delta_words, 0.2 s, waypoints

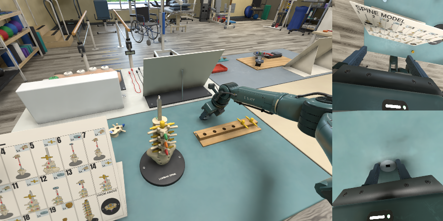R 202 506 608, -22 91 36, 85 0 53, 44. L -387 145 136, 0 100 0, 95 0 31, 110. Base. Head -18 38. Camera 525, 0 62 79, 100 0 0

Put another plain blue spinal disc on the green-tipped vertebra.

R left 3 up 31 near 7 tipaway 1 close 12 B499500500
